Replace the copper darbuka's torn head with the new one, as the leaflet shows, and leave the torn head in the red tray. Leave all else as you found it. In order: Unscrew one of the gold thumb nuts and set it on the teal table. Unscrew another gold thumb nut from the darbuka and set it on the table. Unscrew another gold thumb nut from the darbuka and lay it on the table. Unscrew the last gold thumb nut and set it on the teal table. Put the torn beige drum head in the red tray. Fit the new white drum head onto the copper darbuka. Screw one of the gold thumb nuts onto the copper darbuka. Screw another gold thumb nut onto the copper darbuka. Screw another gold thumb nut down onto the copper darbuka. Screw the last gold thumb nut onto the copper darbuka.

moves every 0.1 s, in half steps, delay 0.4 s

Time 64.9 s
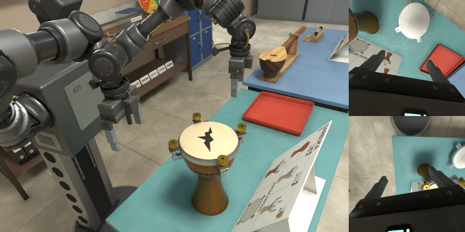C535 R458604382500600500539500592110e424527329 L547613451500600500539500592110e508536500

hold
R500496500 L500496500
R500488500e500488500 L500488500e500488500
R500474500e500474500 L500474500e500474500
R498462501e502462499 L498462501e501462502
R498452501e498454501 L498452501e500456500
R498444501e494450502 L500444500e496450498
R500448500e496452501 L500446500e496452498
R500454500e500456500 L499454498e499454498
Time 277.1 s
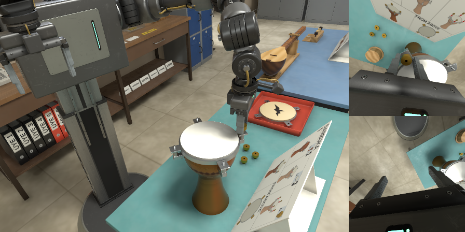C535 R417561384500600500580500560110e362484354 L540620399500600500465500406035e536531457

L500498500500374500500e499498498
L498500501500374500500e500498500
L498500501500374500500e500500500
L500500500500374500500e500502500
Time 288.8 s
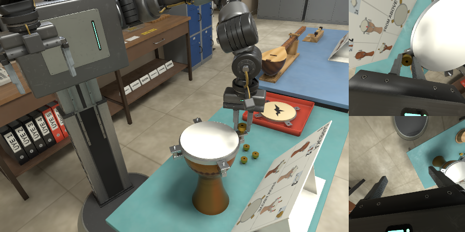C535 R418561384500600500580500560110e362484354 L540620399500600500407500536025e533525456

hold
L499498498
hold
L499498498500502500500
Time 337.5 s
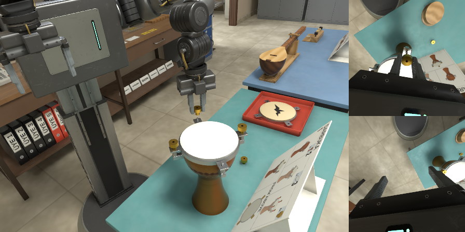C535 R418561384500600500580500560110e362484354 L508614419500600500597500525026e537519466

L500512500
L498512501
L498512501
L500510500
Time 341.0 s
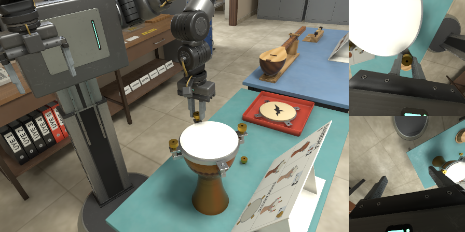C535 R418561384500600500580500560110e362484354 L508619419500600500416500554025e535518463

L502500499500578500500
hold
hold
L498500501500492500500
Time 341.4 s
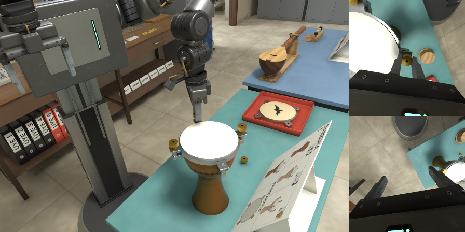C535 R417561384500600500580500560110e362484354 L508619419500600500499500600025e535517463

L498500501500450500500
L498500501500406500500
L500500500500380500500e505508504
L500500500500374500500
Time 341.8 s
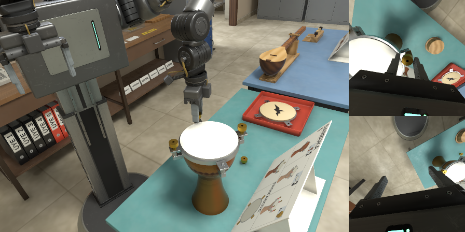C535 R417561384500600500580500560110e362484354 L508619419500600500533500594035e534516463

L500500500500374500500
L500500500500374500500e504508502
L500500500500374500500
L500498500500374500500
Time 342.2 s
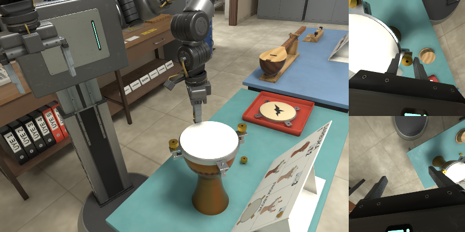C535 R417561384500600500580500560110e362484354 L508619419500600500491500600035e535518463

L498500501500372500500
L500500500500374500500e505510504
L500500500500374500500
L500500500500374500500
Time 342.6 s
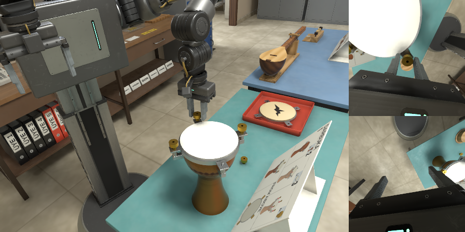C535 R418561384500600500580500560110e362484354 L508619419500600500417500556035e536519463

L498500501500374500500e503508500
L500500500500374500500
L500500500500374500500
L500500500500374500500
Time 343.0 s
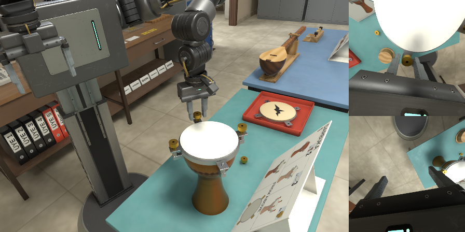C535 R418561384500600500580500560110e362484354 L508619419500600500404500471035e537522464

L500500500500376500500e500504500
L500500500500374500500
L498500501502374499500
L498498501500374500500
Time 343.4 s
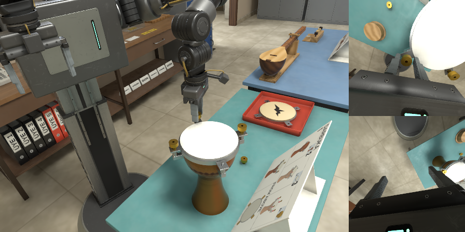C535 R417561384500600500580500560110e362484354 L508619419500600500472500404035e538524465

L500500500500376500500e503508500
L500500500500376500500e499492498
L500500500500374500500e495484496
L498498501500380500500
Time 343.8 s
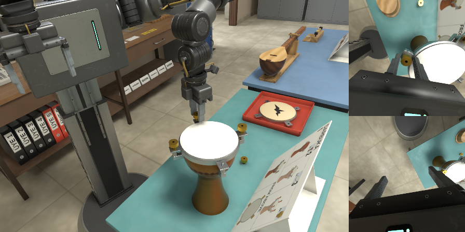C535 R417561384500600500580500561110e362484354 L508619419500600500557500418035e539526465

L498500501501424502500
L500500500500468500500
hold
hold
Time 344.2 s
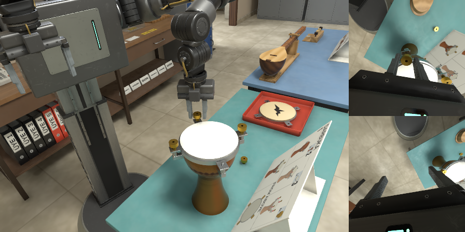C535 R418561384500600500580500560110e362484354 L508619419501600500598499480035e538526465

hold
L498498501500502500485
hold
L500500500
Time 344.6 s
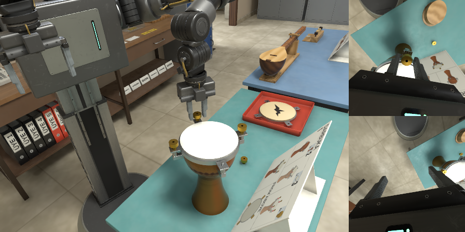C535 R418561384500600500580500560110e362484354 L508619419501600500597499526035e538526465

hold
hold
hold
L500500500500526500500
L500500500500572500500e497490500
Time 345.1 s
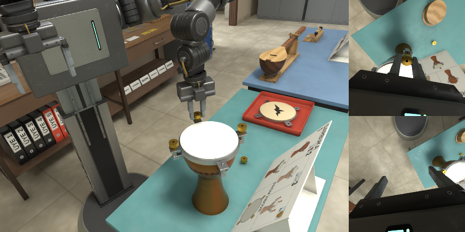C535 R417561384500600500580500560110e362484354 L508619419501600500597499525027e538526465

L500500500501610502500
L500500500500624500500
L500500500500626500500e497488500
L502500499500626500500
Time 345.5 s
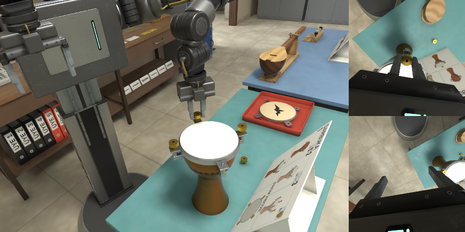C535 R417561384500600500580500560110e362484354 L508619419501600500599499513027e538526465

L502500499500626500500
L502500499500626500500e496488498
L502500499500626500500
L502500499500626500500
